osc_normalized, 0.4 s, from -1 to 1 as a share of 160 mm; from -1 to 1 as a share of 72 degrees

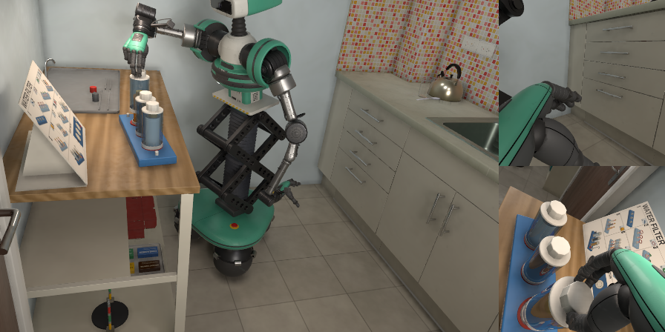R 543 13 1078, 1 -1 -100, 73 68 1, 36, tips 13 20 124, 24 71 125, 6 71 126, -10 43 56, -22 42 51. L -112 350 508, -77 31 -55, 60 63 -48, 96, tips 15 12 123, 21 -106 124, 4 -106 125, -13 -107 122, -28 -104 102. Base. Camera 1288 1376 1532, -63 -62 -47, -74 66 12

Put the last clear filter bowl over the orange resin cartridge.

[0.000, -0.004, -0.188, 0.000, 0.000, 0.000, 0.56, 0.010, 0.000, 0.000, 0.000, 0.000, 0.000, 0.000, 0.000, 0.000, 0.000, 0.000, 0.000, 0.000, 0.000, 0.000, 0.000, 0.000, 0.000, 0.000, 0.000, 0.000, -1.00, 0.000, 0.000, 0.000, 0.000, 0.000, 0.000, 0.000, 0.000, 0.000, 0.000, 0.000, 0.000, 0.000, 0.000, 0.000, 0.000, 0.000, 0.000]
